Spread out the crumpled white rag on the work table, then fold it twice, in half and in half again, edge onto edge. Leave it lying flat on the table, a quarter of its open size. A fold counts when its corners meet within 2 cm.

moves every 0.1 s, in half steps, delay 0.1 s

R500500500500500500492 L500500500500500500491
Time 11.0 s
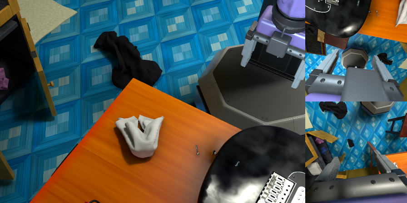C554 R486629464500600500585500448094e492606542 L564647377500600500415500553094e632564417

R499512477498488499500 L484510501494502503500
R495530441496470500489 L457526505486504511490
R492548406494452499500 L431542507477506518500
R487560385491440500491 L415552508471508521490
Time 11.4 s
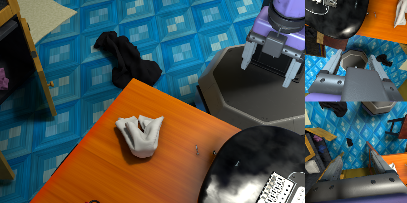C554 R485631460500600499589500455078e492606540 L561649377497600496415500553076e631564417

R487564376489436499500 L410556508469510525500
R488564375488436501492 L408556509467510524491
R491564374487434500500 L409554511468510526500e451528524
R489564373487436500500 L407554510469510525500e455536517
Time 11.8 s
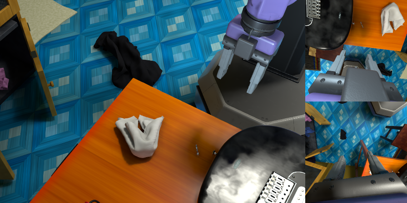C554 R483641442502600495599498486061e490608527 L547658378485597481418499557057e624567422

R491554396489446499500 L424544508474508520500e471536499
R495536432 L450530506e494530477
L476514503491502509500e514524455
Le529524440
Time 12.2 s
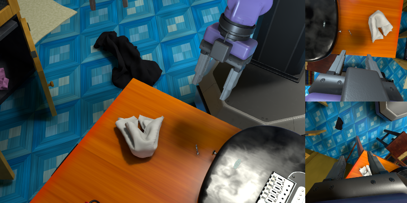C554 R482649427504600491599497513061e491610514 L536664379476592470421499561057e618572423

Le536528435
Le538538432
R500502496500498500492 L496500498499500502491e534546434
R498516470497484501500 L478512500492502507500e510546458
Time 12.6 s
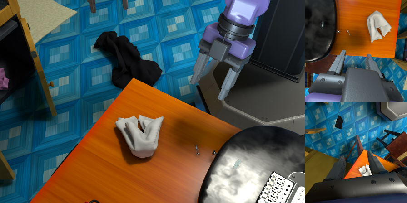C554 R482649426504599490599497514061e491611513 L536665380474591469421498561057e623576414

R494532434496464500486 L452528502482504513487e480542492
R491550401491448500500 L427544505475506518500
R488560384491440500491 L412554509471508521491
R487566376489436499500 L408556509470510523500e432552544
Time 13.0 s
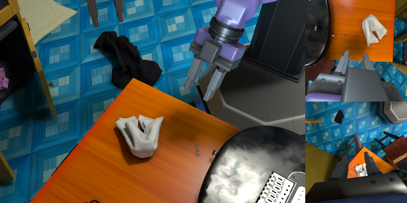C554 R481654416506599489595497532036e492612506 L529669380468587462422499562030e622583410

R489566377489436499500 L409554511469510525500e438566538
R493550404491450500500 L429540511476508519500e456560524
R497530440 L455526508485506512500e474540516
L480510503e490518506
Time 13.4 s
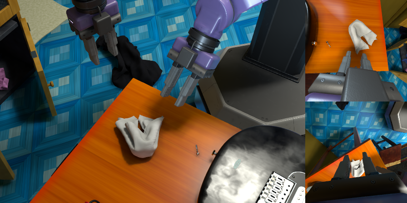C554 R480663399511599488581498559036e500614487 L516677381457576451425500566030e612592415

hold
hold
hold
hold
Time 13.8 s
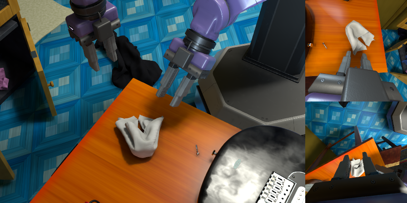C554 R479664397511599487579500562036e502614483 L514677382456575450425500567030e611594416

hold
L488512485483500516500e490516506
L478524473467500528500e487540504
L474540473466500532500e486560502
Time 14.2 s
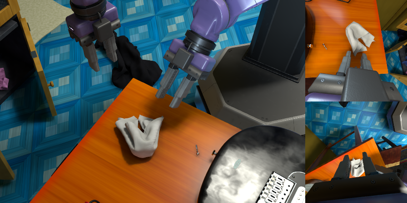C554 R479664397511599487579500562036e502614483 L514678380454571447425500566030e611595416

L478546482474502525500e492568494
L486544493485502517500e493564492
L495540497e502554488
L499534497e501546489
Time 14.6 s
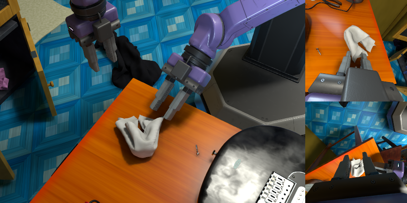C554 R479664397511599487579500562036e502614483 L510685377445557439426500567030e609604416

L500528500e506536489
L500520500
hold
hold
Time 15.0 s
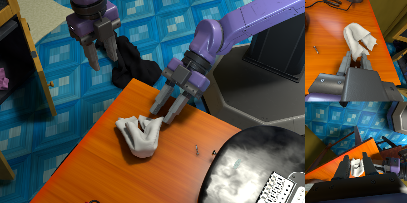C554 R480663397511599487579500562036e502614483 L510687377444555438426500567030e610610414

hold
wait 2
L500506500
L500502500504500497487e508500493
L500498500e506506489
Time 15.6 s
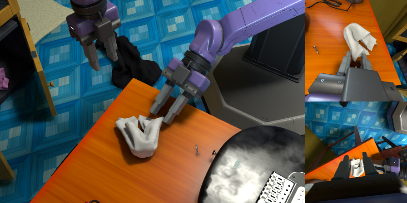C554 R480664397511599487579500562036e502614483 L510687377444555438426500567030e610610414

L500498500501500498475e509512487
hold
L501498498500500500500
hold
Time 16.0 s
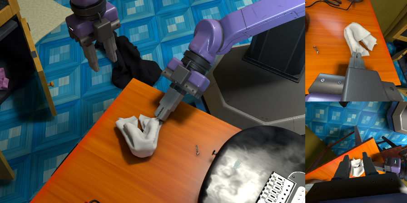C554 R479664397511599487579500562036e502614483 L510687377445556438426500567002e611611413

R505504498500498500500 L503496499
R523516490499488502500 L506484501501502498500
R548530477501476503496 L512470499502510496500
R567542467501466503500 L522462493506530488500
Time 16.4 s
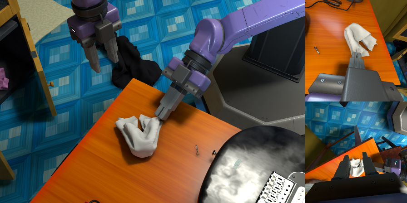C554 R481665397511599487577500564033e502614483 L511686377445556439426500567002e612611412

R575546464502462501500 L531464489512550481500
R567540467502466501500 L531470487513558480500
R554534474502472501500 L528476490512554481500
R545528478501478503500 L523480494509548482500
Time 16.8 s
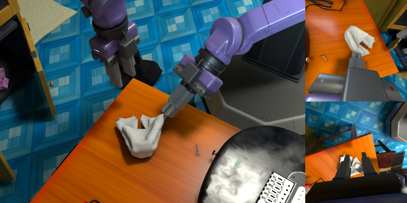C554 R491671391512599490564500577032e506617479 L515681375438564455443502582002e618601406

R541524483499480502496 L519482494508542484500
R539524482499480502500 L517480493507542486500
R539524482500480500500 L515480492506540488500
R540524480502480501500 L518480491508542488500
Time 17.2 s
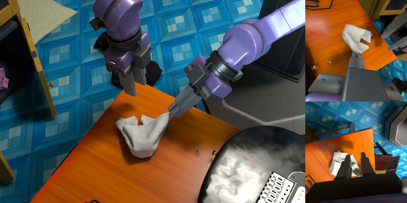C554 R498675389512599492555500584028e509618475 L518679374435571473463503593002e621594405

R540524480502480501500 L521484490509542487500
R531518484502484501500 L518486491507534490500
R520512492
L504496500501512498500
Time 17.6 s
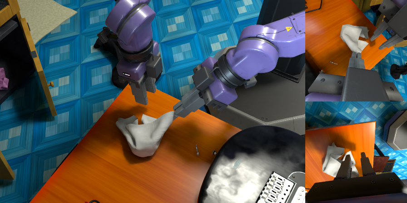C554 R503679385513599494546500589028e512620472 L521676373436576488482500598002e631602396

hold
R500500500
hold
hold
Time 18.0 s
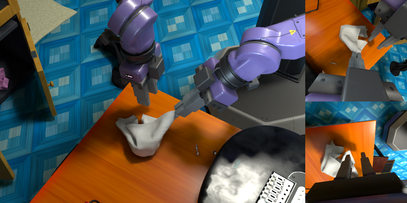C554 R504679385513599494545500589028e513620471 L521676373436576491485500599002e633604395

R508516475496508507500
R514534455494514512500
R515550454494514512500
R509552469495510509500
